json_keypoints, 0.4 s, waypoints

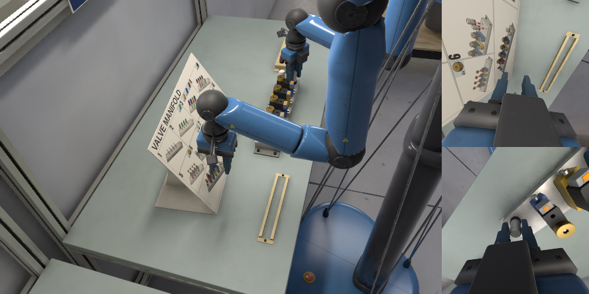R 384 -230 72, 0 0 -100, 30 96 0, 28. L 334 310 140, 1 0 -100, -95 -32 -1, 33. Base. Camera -110 828 953, 44 -52 -73, -82 -56 -9
{"right": {"points": [384.2, -229.4, 191.5, 376.8, -252.2, 71.6, 390.9, -206.9, 71.5]}, "left": {"points": [332.9, 310.1, 260.3, 308.6, 302.0, 140.2, 358.4, 318.6, 140.5]}, "base": [0.0, 0.0, 0.000]}

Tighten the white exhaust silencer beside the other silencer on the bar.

{"right": {"points": [384.3, -229.3, 191.0, 380.6, -240.0, 71.0, 387.1, -219.1, 71.0]}, "left": {"points": [333.2, 310.0, 260.3, 308.7, 302.0, 140.3, 358.5, 318.5, 140.4]}, "base": [0.1, 0.1, 0.000]}
